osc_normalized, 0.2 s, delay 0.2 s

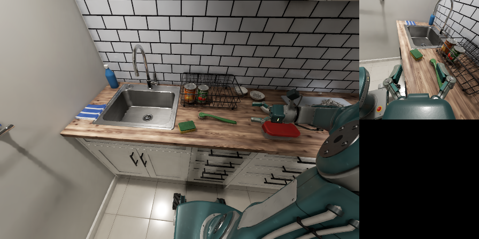R 407 -91 250, 31 92 -25, 94 -26 21, 68. Base. Camera 21 162 574, 69 7 -72, 10 -99 0

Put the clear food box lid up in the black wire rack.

[0.156, -0.235, -0.112, -0.104, 0.108, -0.041, 0.12, 0.000, 0.000, 0.000]
